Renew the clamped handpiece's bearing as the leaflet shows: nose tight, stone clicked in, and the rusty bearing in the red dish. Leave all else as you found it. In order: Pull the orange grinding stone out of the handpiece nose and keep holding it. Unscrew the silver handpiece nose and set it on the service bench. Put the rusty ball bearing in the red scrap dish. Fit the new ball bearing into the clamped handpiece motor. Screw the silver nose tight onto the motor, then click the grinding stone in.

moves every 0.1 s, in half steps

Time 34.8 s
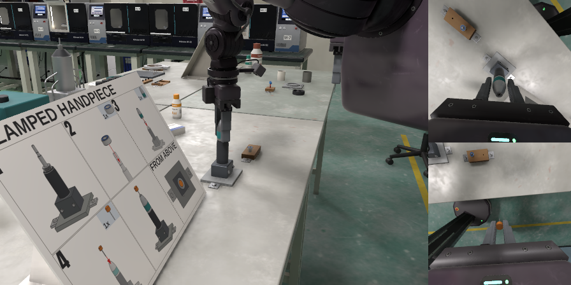C520 R580548492500600499534500594015e652464490 L505574456500600500516500401035e474467398

L500498498500608500500
L500498498500606500500e504494502
L500498498502606500500
L500500496500608500500e500502502
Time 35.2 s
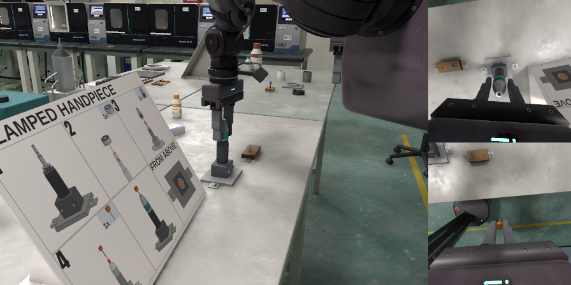C520 R580548492500600499534500594015e652464490 L505574456500600500439500421035e476464399

L500500496500608500500
L500500498500608500500e500504502
L500498498500608500500
L498498496500608500500e500504502
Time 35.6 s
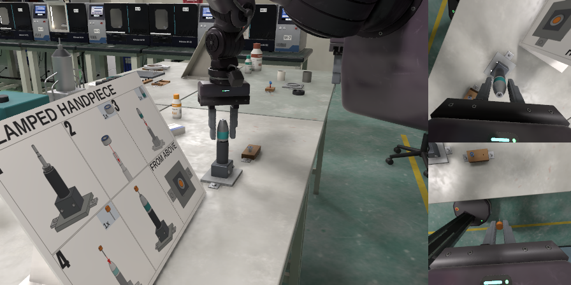C520 R580548492500600499534500594015e652464490 L505574456500600500400500492035e477464399

L500498496500608500500
L500500496500606500500e498506502
L500498498500608500500
L498498498500608500500e500504502
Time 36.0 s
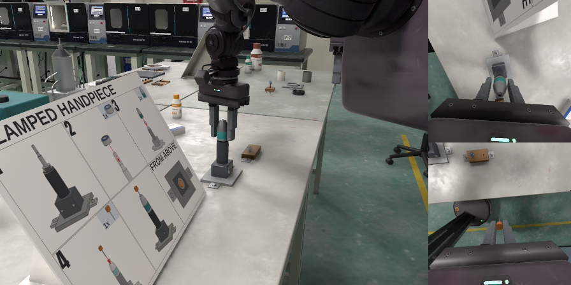C520 R580548492500600499534500594015e652464490 L505574456500600500427500568035e477463399

L500498498500608500500
L500500496500608500500e500506504
L500498496500608500500
L500500498500608500500
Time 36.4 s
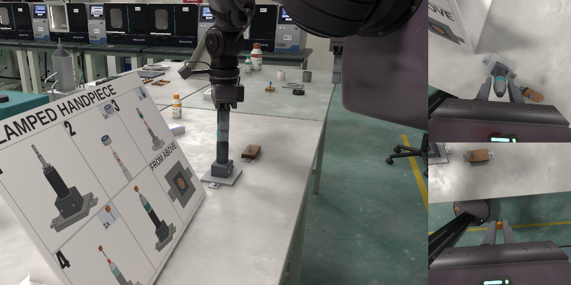C520 R580548492500600499534500594015e652464490 L505574456500600500502500600035e477463399

L500500498500608500500
L500498496500582500500
L498498496500538500500
hold
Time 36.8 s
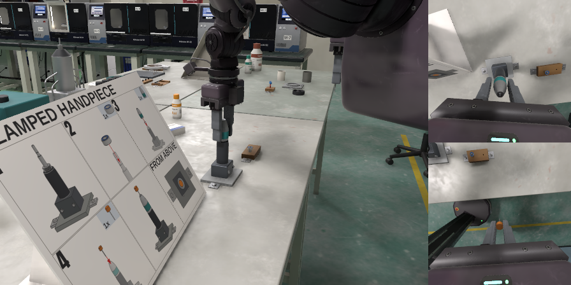C520 R580548492500600499534500594015e652464490 L505574456500600500556500583035e480459400

hold
hold
L500498498500500500464
hold
hold
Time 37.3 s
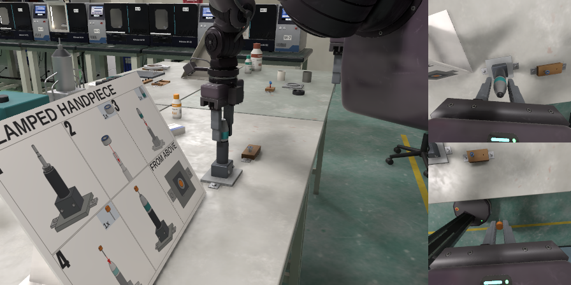C520 R580548492500600499534500594015e652464490 L505574456500600500557500582035e480459400

hold
hold
hold
L500500496500474500500
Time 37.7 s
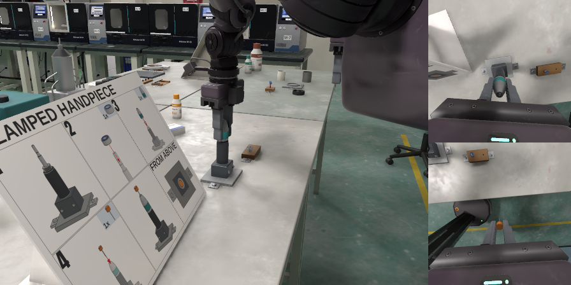C520 R580548492500600499534500594015e652464490 L505574456500600500554500584026e480459400

L500500496500430500500
L500500496500402500500
L500500496500394500500
L500500496500394500500
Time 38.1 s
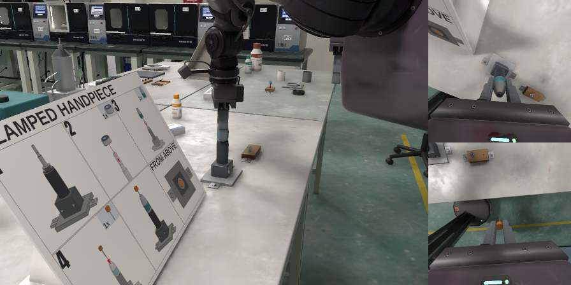C520 R580548492500600499534500594015e652464490 L505574456500600500484500599026e476464399

L500500496500392500500
L500500496500392500500
L500500496500392500500
L500500496500392500500e490524499
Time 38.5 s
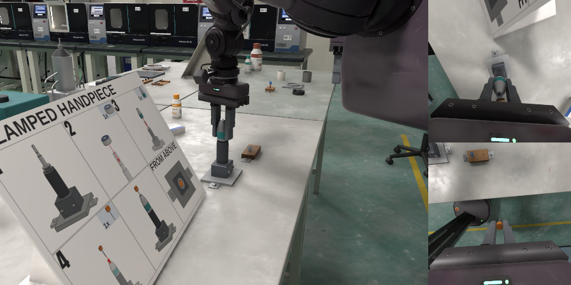C520 R580548492500600499534500594015e652464490 L505574456500600500416500555026e472471398

L500500498502392500500
L500500498502394500500
L498500498500394500500
L498500498500392500500e494518500
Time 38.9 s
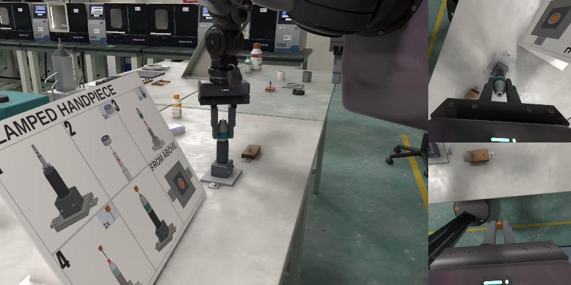C520 R580548492500600499534500594015e652464490 L505573456500600500403500476025e470476397

L498500498502392500500e498508500
L498500498502392500500e502500502
L498500498500392500500
L498500498500392500500e502502504
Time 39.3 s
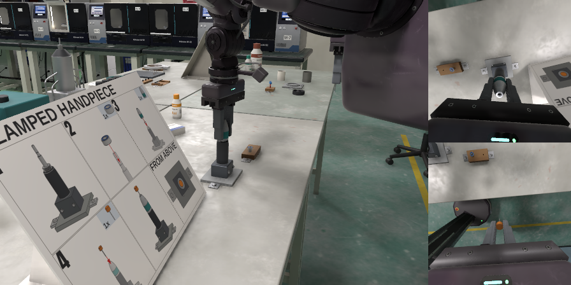C520 R580548492500600499534500594015e652464490 L506573456500600500453500412025e470478397

L498500498500392500500e502496502
L498500496500392500500
L498500496500392500500e502498502
L498500496500392500500
